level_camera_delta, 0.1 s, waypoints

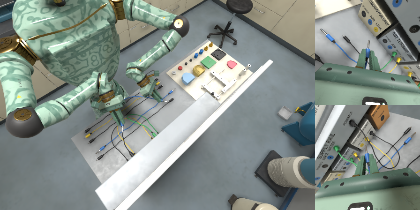R -146 694 228, 39 63 -67, -91 38 -17, 12. L 41 756 384, 64 66 -40, -26 -31 -92, 12. Base. Camera 855, 4 91 42, 100 -4 0

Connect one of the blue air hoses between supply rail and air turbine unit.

R542494504502480493488 L505502470494519503488 B500500500
